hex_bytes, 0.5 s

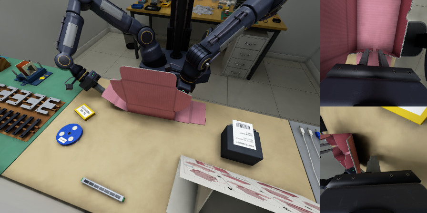R -270 529 529, 67 73 -14, -72 68 15, 0. L 83 483 454, -26 97 0, 22 6 97, 27. Base. Camera 554, 2 76 64, 100 -2 0

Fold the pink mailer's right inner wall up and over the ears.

7B55E8803805829833CCC800800800800800800B68800800800
